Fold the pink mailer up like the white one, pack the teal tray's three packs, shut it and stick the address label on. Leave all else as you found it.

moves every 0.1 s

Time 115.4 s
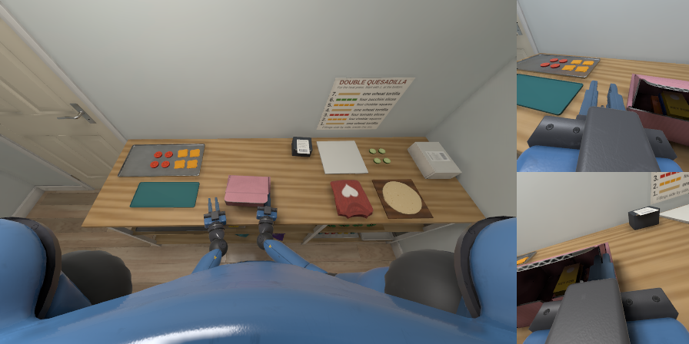C558 R509705344508505600599508492002e552655241 L439697334471507595594522527020e434650214 E500557

L480468510492484512500
L490462515490487510500
L499459519487491507500
L511465522483496506500
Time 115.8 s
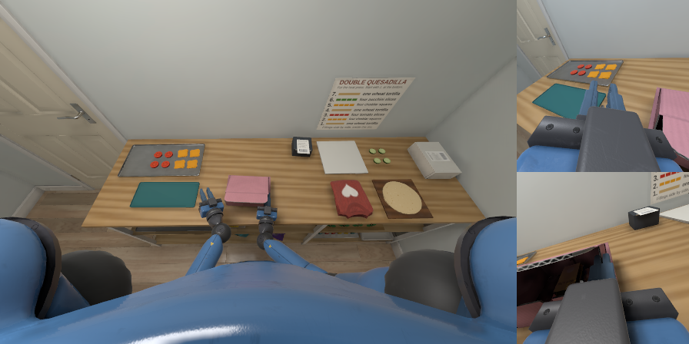C558 R509705344508505600599508492002e552655241 L434681340452516586583541539020e434651217 E500557

L526479524478503506500
L538493524473511506500
L544503522470518506500
L545508520470524506500
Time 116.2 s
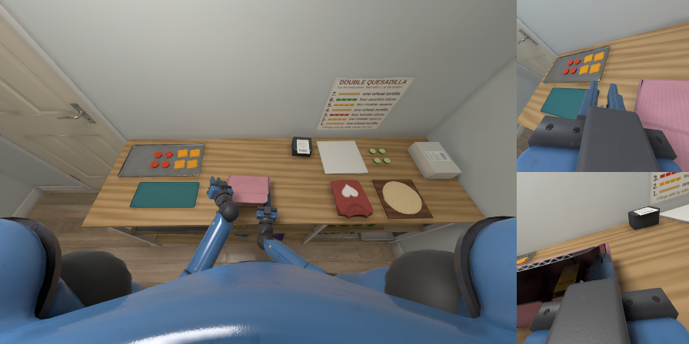C558 R509705344508505600599508492002e552655241 L449676350461544581581558508020e438654230 E500557

L545510520471528507500
L546510520473533507500
L546510520476538506500
L544511519479542504500
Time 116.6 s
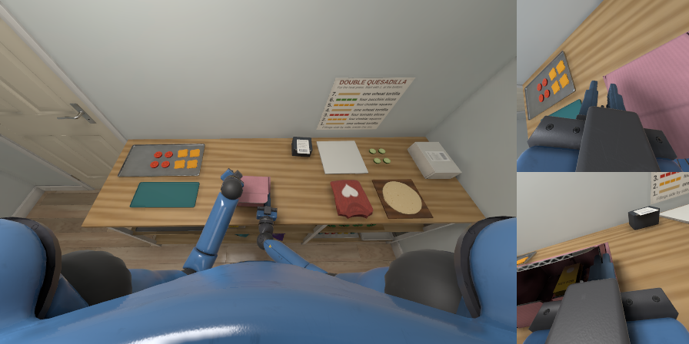C558 R509705344508505600599508492002e552655241 L469680358492573568563557447020e445655246 E500557

L542512518481545503500
L540514518484543501500
L538517517486538499500
L536519515488529498500
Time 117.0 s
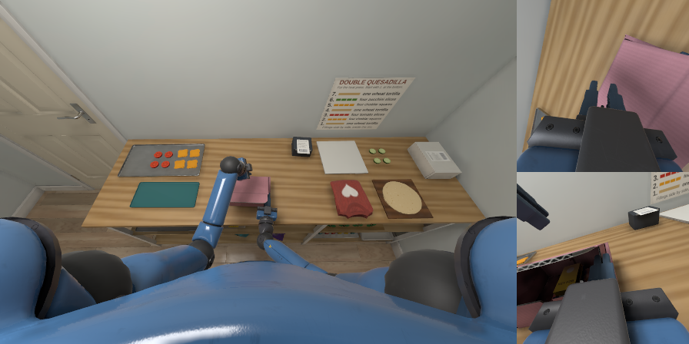C558 R509705344508505600599508492002e552655240 L487687366526587542515539409020e451651267 E500557

L533520513489516500500
L530521512489508503500
L527522511488505504500
L520521509486503504500
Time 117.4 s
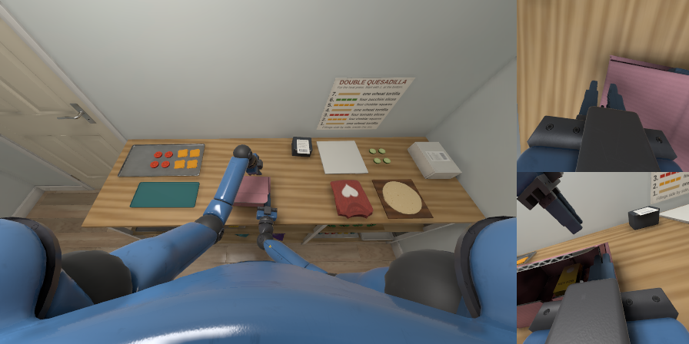C558 R509705344508505600599508492002e552655241 L500696372529593520497522402020e458643285 E500557

L510520505485501505500
L504520502484500506500
L502517500488500504500
L500513499
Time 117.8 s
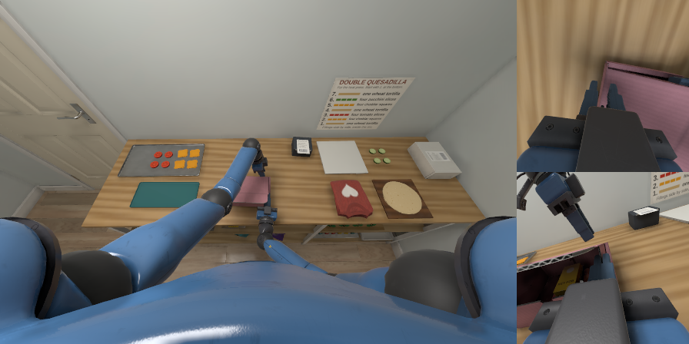C558 R509705344508505600599508492002e552655240 L504704374523597499495500400020e464629301 E500557

L499511498
L499508499
L500504500
hold
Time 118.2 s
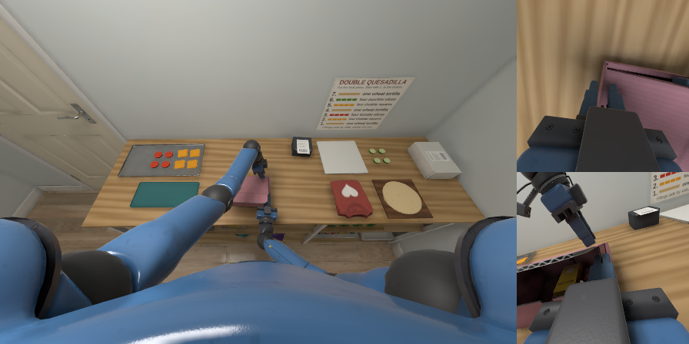C558 R509705344508505600599508492002e552655241 L503707374523597499495500400020e465628302 E500557

hold
R500500500499500500522
hold
hold
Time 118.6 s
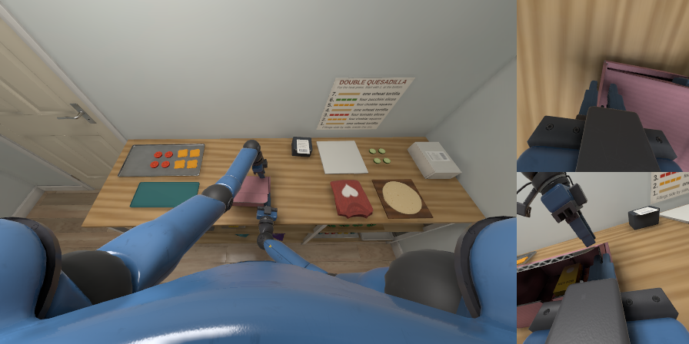C558 R510705344508505600599508492010e552655241 L503707374523597498495499400020e465628302 E500557

hold
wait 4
R500500501
hold
R500500498
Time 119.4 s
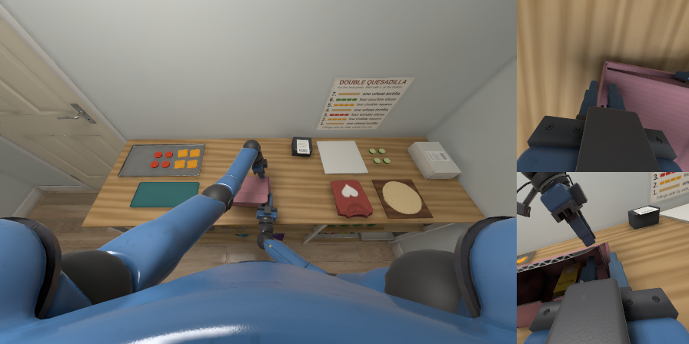C558 R509705344508506600599508492024e552655241 L503707374523597498495499400021e465628302 E500557

R499500490
R498499481
R498498475
R501498474501501500500
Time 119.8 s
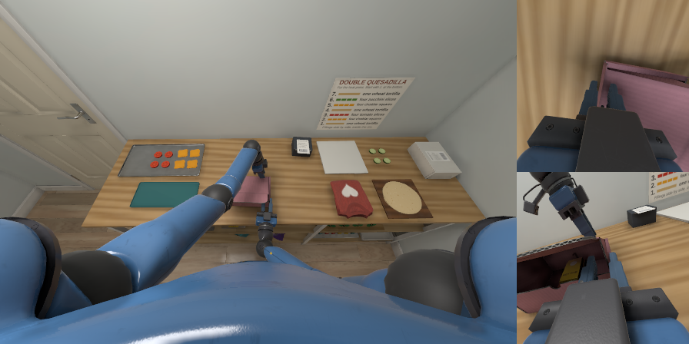C558 R509704335508506600599508492024e556655238 L503707374523597498495499400020e465628302 E500557

R509495482501502501500
R516492492498504503500 L500501501
R520491496489512509500
R520491496480519515500 L500501501
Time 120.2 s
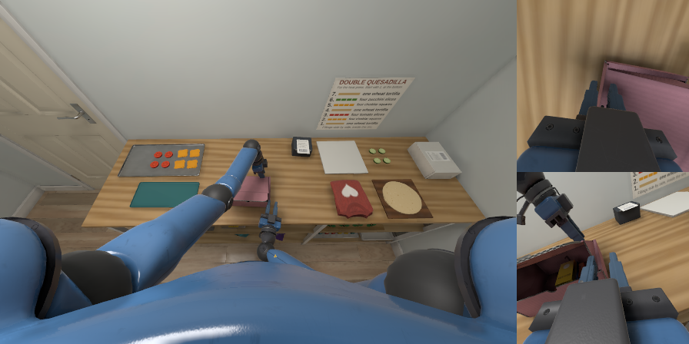C558 R516701331520518596596516477024e562654234 L503707374523597498495500400020e465628302 E500557

R518492495473521519500
R517493494469520521500 L500501500
R516493494468517524500
R517492494468513527500
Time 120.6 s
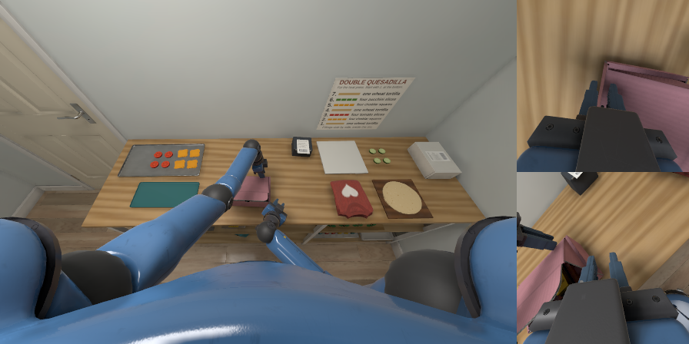C558 R524697328529567569577526442024e563654230 L503707374523597499495500400020e465628302 E500557

R517492494471509529500 L500500500
R515492495475505530500
R512489496479500531500
R508487498484496531500
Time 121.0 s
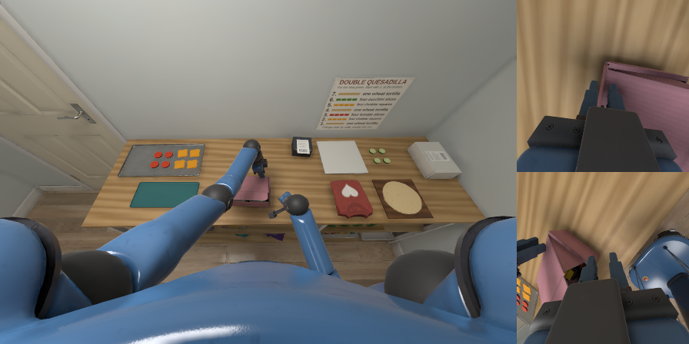C558 R530693326493592538560534428024e556654227 L503707374523597499495500400020e465628302 E500557

R500487503490491531500
R492488506494487532500
R488491507496484533500
R486492508498483534500
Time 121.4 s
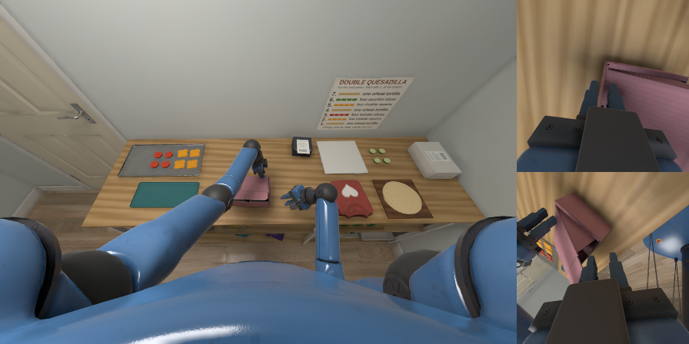C558 R527688328443579523553556436024e551655235 L503707374523597499495500400020e465628302 E500557

R486493508500484535500 L500501500
R487493506501485536500
R488493506501486538500
R489493506500489538500
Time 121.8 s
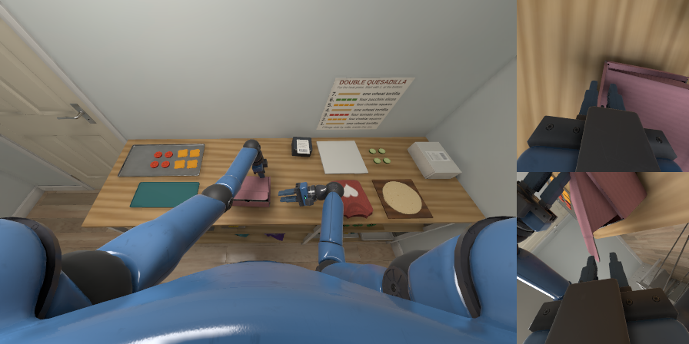C558 R522686331407535507527580446024e553655250 L503707374523597499495500400020e465628302 E500557

R490494505498493535500
R491495504497496532500
R495497503497498521500
R498499501
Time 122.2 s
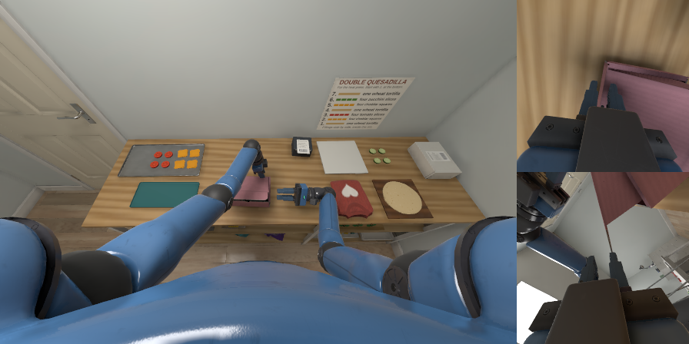C558 R519684333400497501498583444024e557652262 L503707374523597498495500400020e465628302 E500557

R499500499500500501500
hold
hold
R498504498501500500512
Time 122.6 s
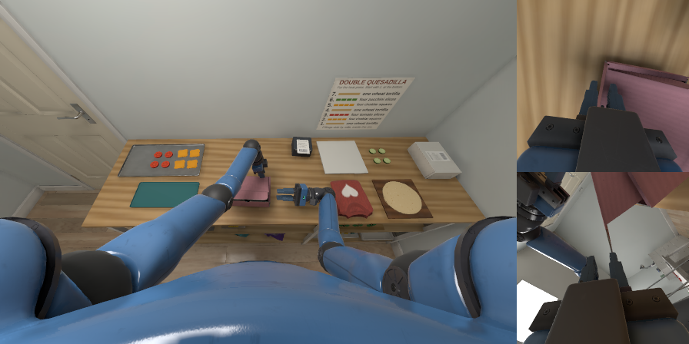C558 R519684333400497501497583445024e557652263 L503707374523597499495500400020e465628302 E500557

R495507495503500500500
R494507494505500499500
R493506494505500499500
R488504496
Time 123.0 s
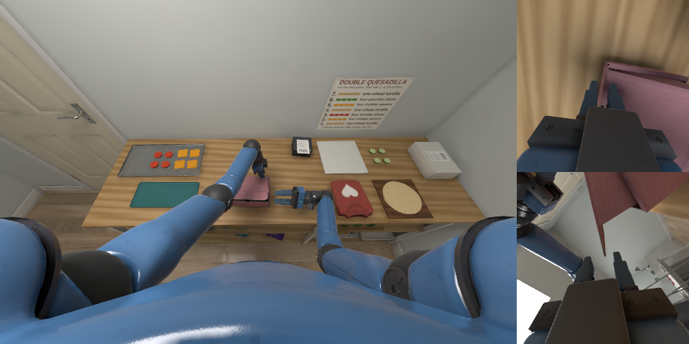C558 R516687330400498500498587450036e556653261 L503707374523597499495500400020e465628302 E500557

R481501499
R476499500
R475499500
R477500500
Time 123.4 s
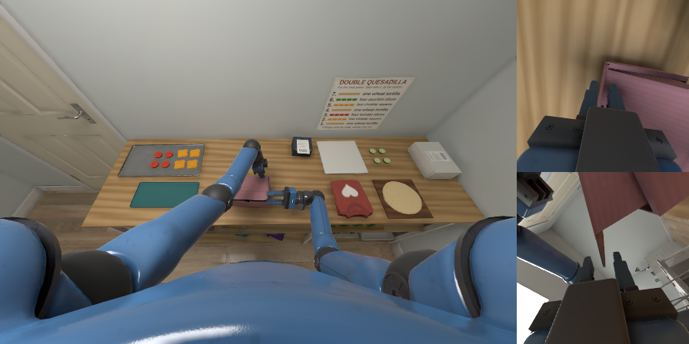C558 R505687330400498500498587450036e554653259 L503707374523597499495500400020e465628302 E500557

R481500500
R490500500
hold
hold
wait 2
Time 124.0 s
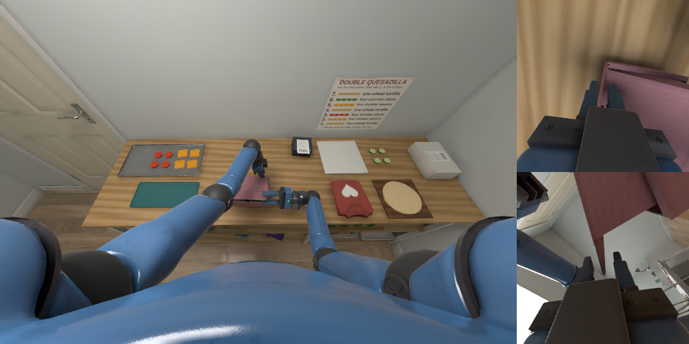C558 R501687330400498500498587450036e553653258 L503707374523597499495500400020e465628302 E500557

R500499500500500500464
hold
hold
hold
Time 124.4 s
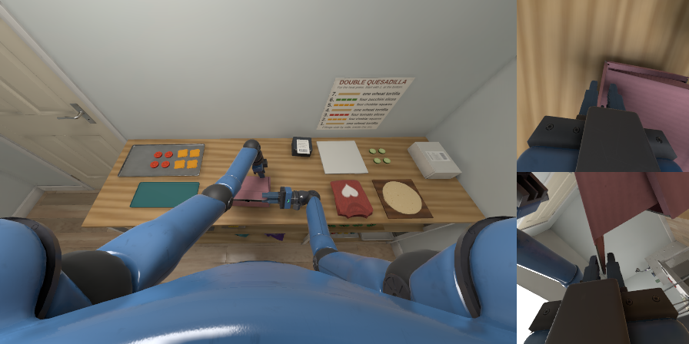C558 R501687330400498500498587450009e553653258 L503707374523597499495500400020e465628302 E500557

hold
hold
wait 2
R500498502504500500500 L500501499
R500496504510500500500 L499501497
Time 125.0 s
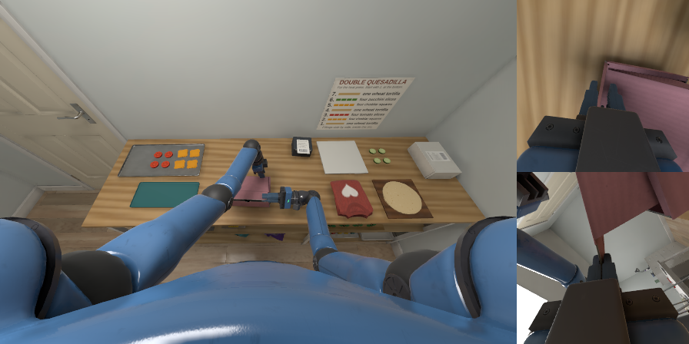C558 R501686330400498500498588452006e553653258 L503707374523597499495500400020e465628302 E500557

R500497504518500499500
R500501504526500498500 L500501498
R500507503533500498500
R500513503539500498500
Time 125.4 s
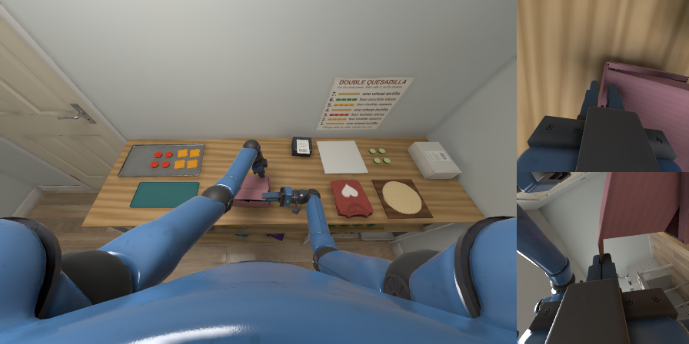C558 R502687331400499499499599486006e553653260 L503707374523597500495501400019e464629302 E500557

R499516504541500498500 L500502498
R499515506540501497500
R500514508537501497500
R500512509534501498500
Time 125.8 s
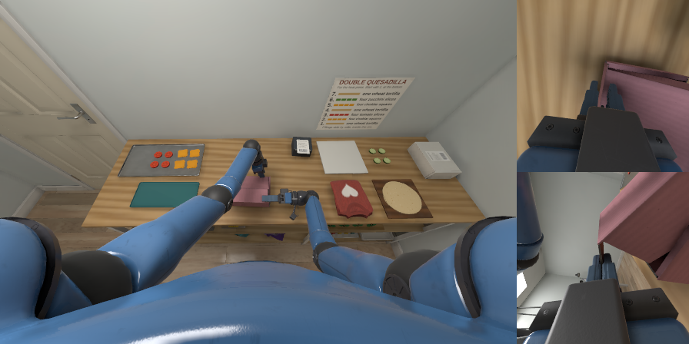C558 R502693332400502500502590543006e553652263 L503707374523597500495501400019e464629302 E500557

R500510510530501498500
R500507509525500498500
R500504507515500498500
R500501504506500499500
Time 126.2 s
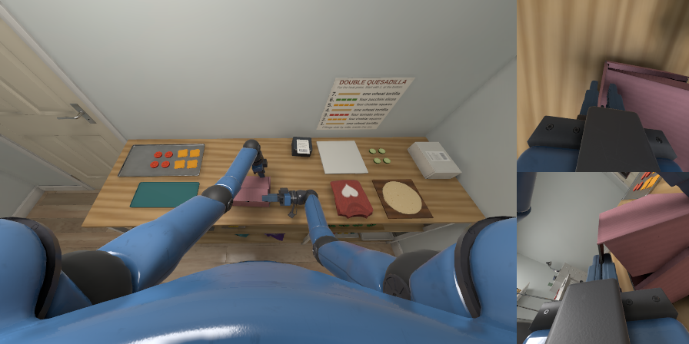C558 R502697335400504501503569572006e554651267 L503707374523597500495501400019e464629302 E500557

hold
hold
R499496498487501500524
R499492495473501501500
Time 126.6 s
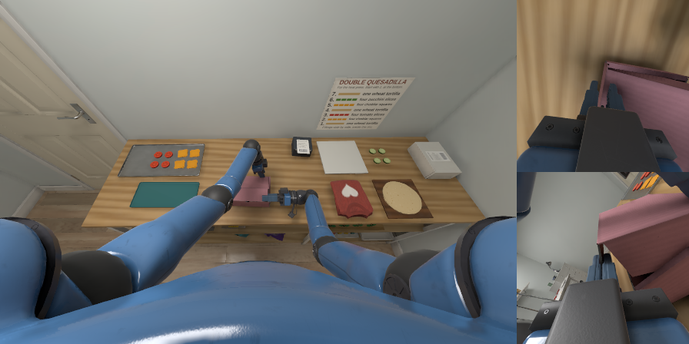C558 R502696334400504501503574567006e554652266 L503707374523597499495501400019e464629302 E500557

R499489494466500502500
R499487495465500502500
R499488497468500501500 L500501497
R499489499472500501500
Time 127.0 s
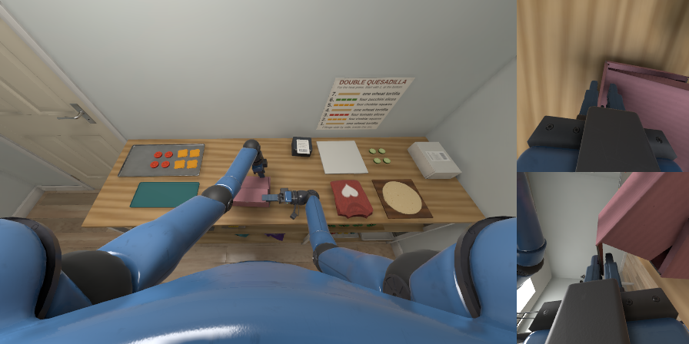C558 R501691332400502500502597523018e553653262 L503707374523597499495500400020e464629301 E500557

R500491499478500502500
R501493498484500502500
R507497498491500501500
R514500499497500500500
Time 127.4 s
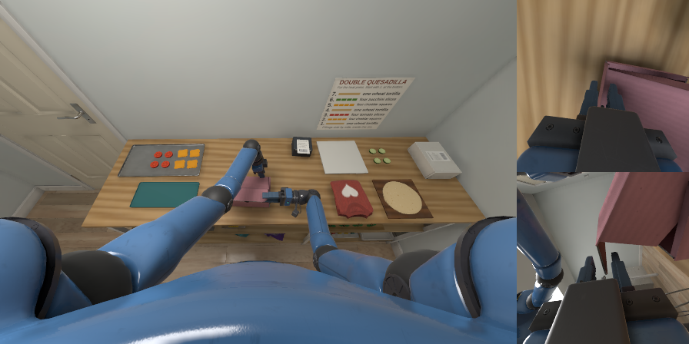C558 R503688331400500500500600498030e553653260 L503707374523597499495500400020e464629301 E500557

R521501500
R526500500
R527499500
R524500500
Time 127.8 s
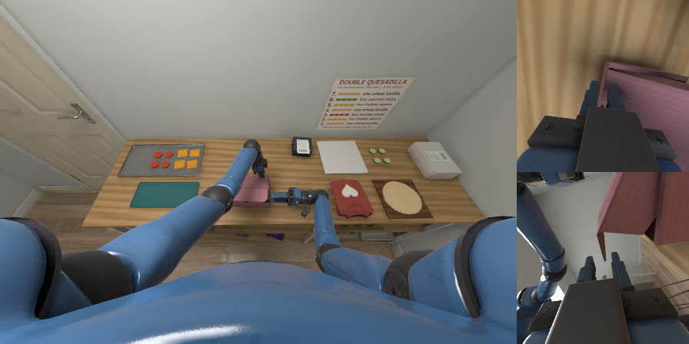C558 R513689331400500500500600498030e556653262 L503707374523597499495500400020e464629301 E500557

R514500499
hold
hold
hold
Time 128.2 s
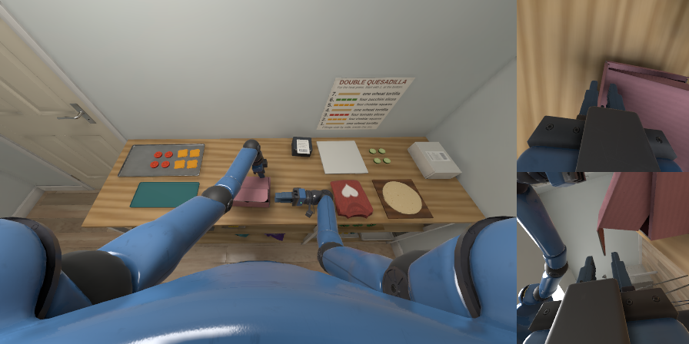C558 R517689331400500500500600498030e557652262 L503707374523597499495500400020e464629301 E500557

R497497495514500497470
R495495490529500495500
R494494486536500494500
R494493486539500494500
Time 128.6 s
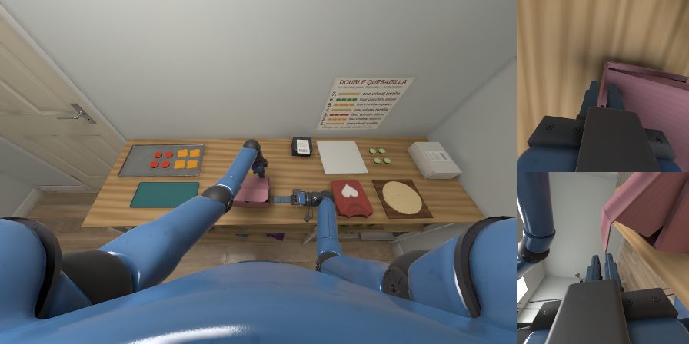C558 R515686326400508501508591540003e555654255 L503707374523597499495500400020e464629301 E500557

R494492486540500493500
R494492486539500493500
R494493487537500494500
R494494489533499495500
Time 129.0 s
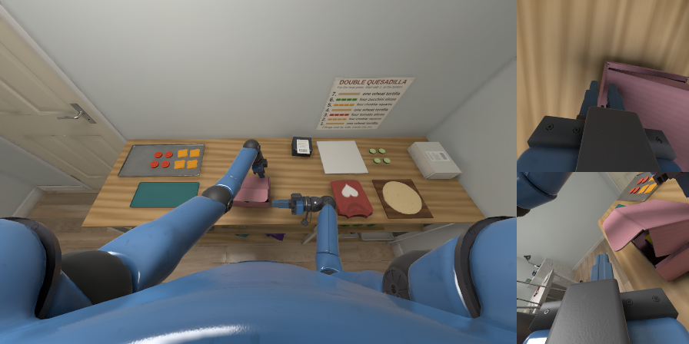C558 R512683321402515508515553584000e551655242 L503707374523597499495500400020e464629301 E500557

R497496494520499497500
hold
R500500500
hold
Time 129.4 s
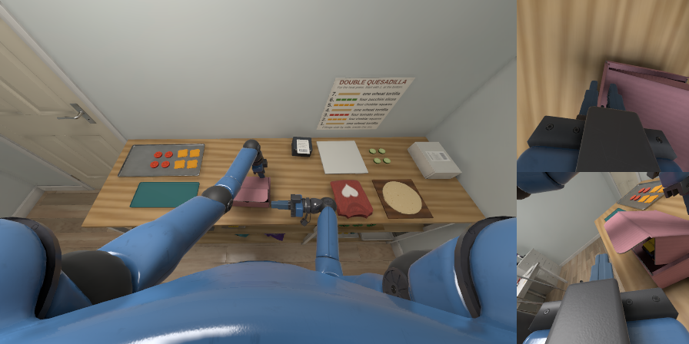C558 R512683320402516509515543589000e551655239 L503707374523597499495500400020e464629301 E500557

R499500500
R495501500500501500500
R488503500
R479504501
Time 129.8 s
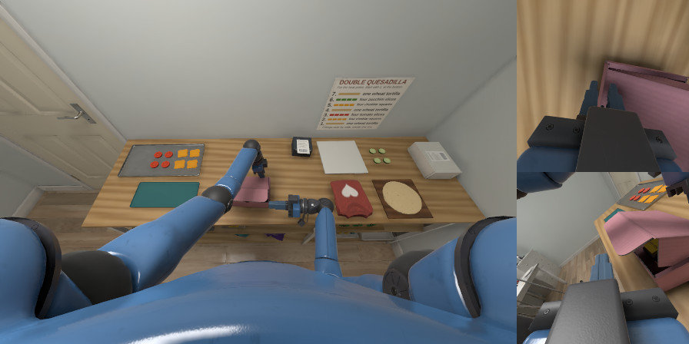C558 R508684320402516510516543589000e550655238 L503707374523597499495500400020e464629301 E500557

R473505503
R474505505
R478505506
R488504507
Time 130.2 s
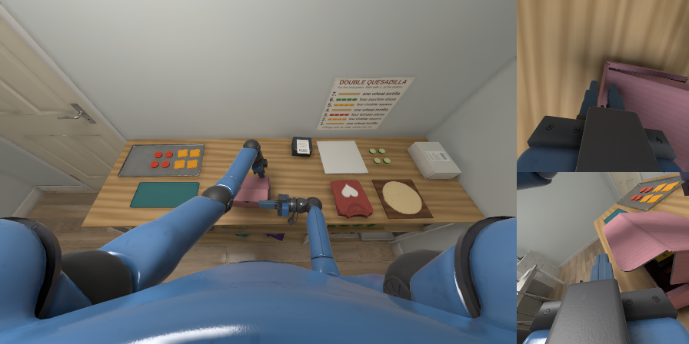C558 R497686322402516510516543589000e551655239 L503707374523597499495500400020e464629301 E500557

R497504507501500500500
R501509505504500500500 L500501498
R501515503507499500500 L500501497
R500517503507499499500 L500502497
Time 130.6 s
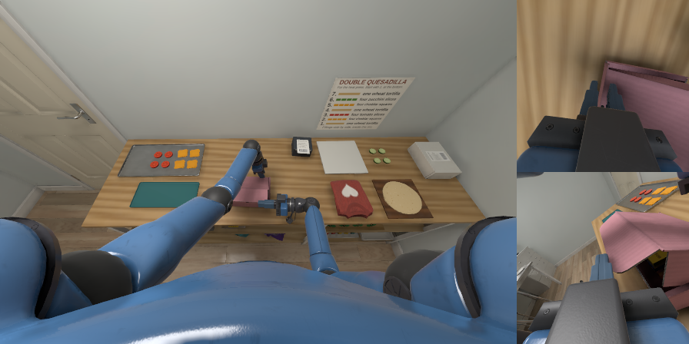C558 R497691324402515510515536592000e551655242 L503706373523597499495500400019e464629301 E500557

R500516506507499499500
R501515509507499499500
R501515512507499499500 L500503498
R501513515506500499500
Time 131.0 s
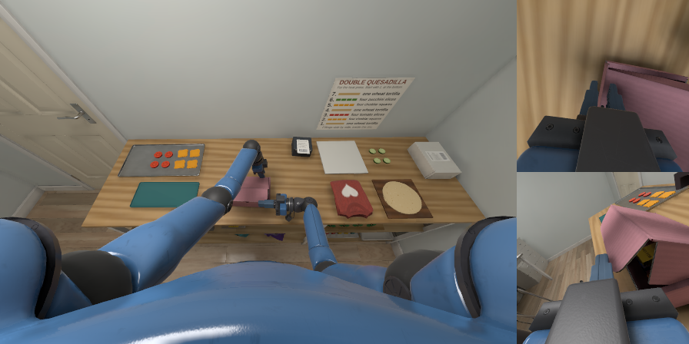C558 R497698328402515509513526596000e552655249 L503707374523597499495501400019e464629301 E500557

R501512516505500499500 L500504498
R501510518505500499500
R501508518
R502504515492502500500
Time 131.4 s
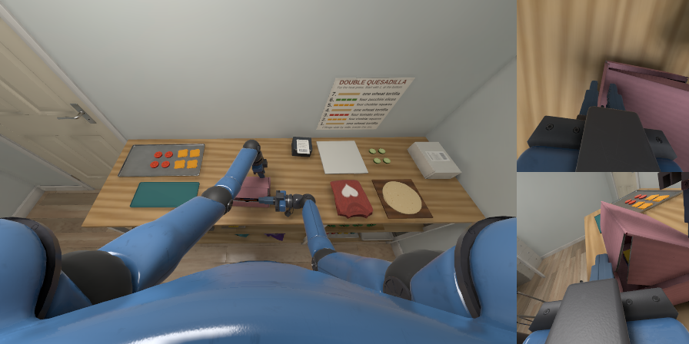C558 R498702334402515510513523596000e552653258 L503707374523597499495500400019e464629301 E500557

R502501510480503502500
R502498505469505503500
R501497501462506504500 L500505498
R500499499459507504500
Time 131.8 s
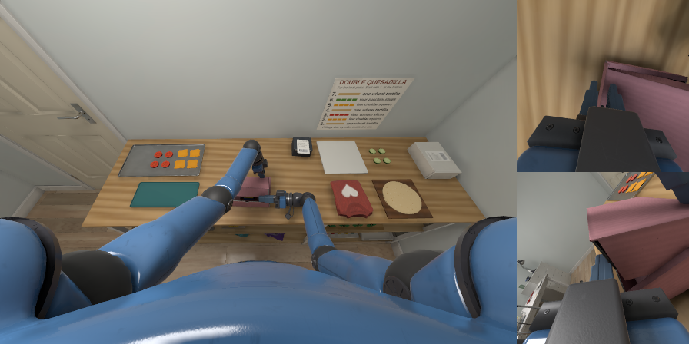C558 R498701335402516510518565574000e552653260 L503707374523597499495500400019e465629302 E500557

R500501499458507504500 L500505497
R500503500459507504500 L500505497
R500504500462506504500 L500506497
R500506499470505504500
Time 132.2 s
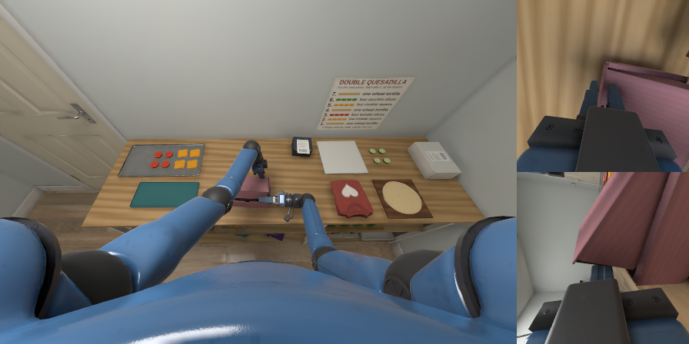C558 R498703334402516510518595524000e552653260 L503707373523597499495500400020e464629301 E500557

R500507498479504503500 L500506497
R500507498487502501500
R500507497494501500500 L500505497
R500504496
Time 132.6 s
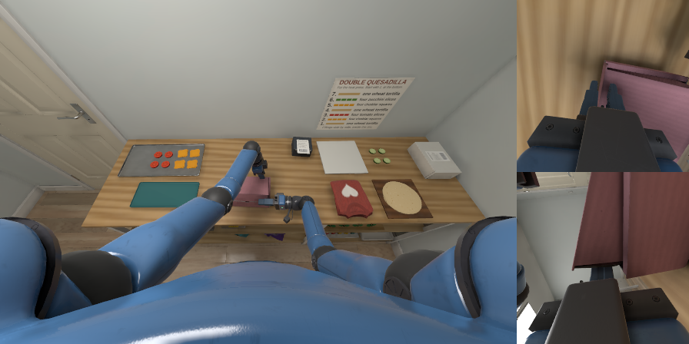C558 R498706333402516510517598508000e552653260 L503708373523597499495500400019e464630301 E500557

R500501495
R500500496
hold
hold
hold
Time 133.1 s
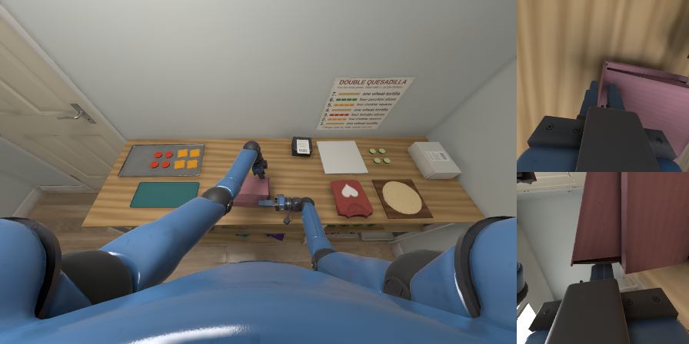C558 R498706331402516510517598508000e552653258 L503708373523597499495500400019e464630301 E500557

R500498497 L499494497
R502497493 L497484494
R511494491 L492479487
R521491491 L486480477
